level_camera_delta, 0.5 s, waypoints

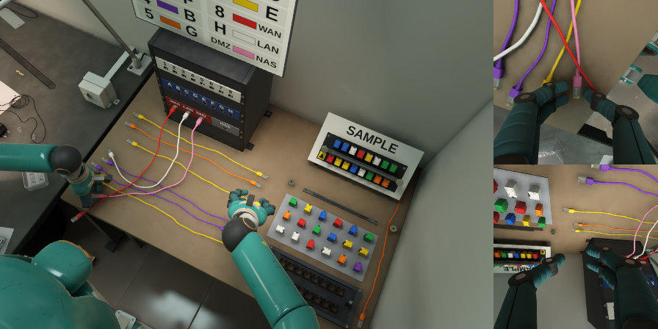R 48 975 368, 15 77 62, -97 0 24, 31, tips 0 -25 146, 12 24 147, -12 23 147. L -420 1154 447, -1 100 0, -2 0 -100, 21, tips 0 20 146, 12 -18 147, -12 -18 146. Base. Camera 1171, 3 90 43, 100 -3 0

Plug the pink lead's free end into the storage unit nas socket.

R500500500500500500499t500500500i500500500m500500500 L506501500500500500501t500500500i500499501m500500500 B500500500
